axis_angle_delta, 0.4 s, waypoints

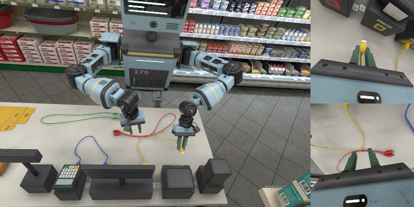R 541 -65 995, -2 15 -99, 11 -98 -16, 34. L 592 173 932, 51 -6 -86, 13 -98 15, 17. Base. Camera 1048 -44 1665, -73 9 -68, 3 100 9

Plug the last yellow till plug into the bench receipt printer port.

right position: -0.2 -3.0 0.6; rotation: -0.84 -0.08 -0.53 9.5
left position: 1.7 1.8 -0.2; rotation: 0.83 0.11 -0.54 9.5; gripper: 0.0
base: 0.0 0.0 0.0
